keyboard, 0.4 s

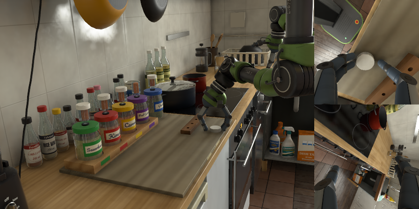R 502 231 1512, -24 65 72, -21 -76 62, 126, tips 0 -75 146, 12 74 147, -12 74 147. L 199 435 1126, 0 100 0, -100 0 0, 52, tips 0 35 145, 12 -34 146, -12 -35 147. Base. Camera 460, -2 28 96, 100 6 0

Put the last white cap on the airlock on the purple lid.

L> x9 thumb 0 -4 1 index 0 4 1 middle 0 4 0
